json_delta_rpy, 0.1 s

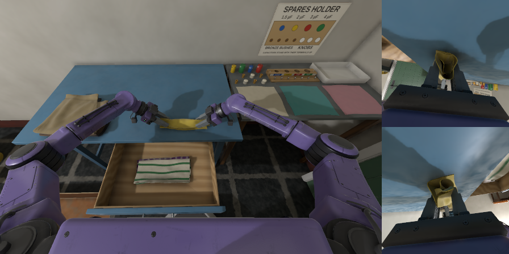R 553 -41 825, 3 73 -69, -100 3 0, 29. L 559 128 825, -2 -73 -68, 100 -3 0, 29. Base. Head 0 55. Camera 122 0 1400, 57 0 -82, 0 -100 0

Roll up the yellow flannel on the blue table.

{"right": {"position": {"x": 1.1, "y": 0.0, "z": 0.4}, "grip": 0.26}, "left": {"position": {"x": 1.0, "y": -0.1, "z": 0.0}, "rotation": {"roll": -0.1, "pitch": 0.1, "yaw": -0.1}, "grip": 0.26}}
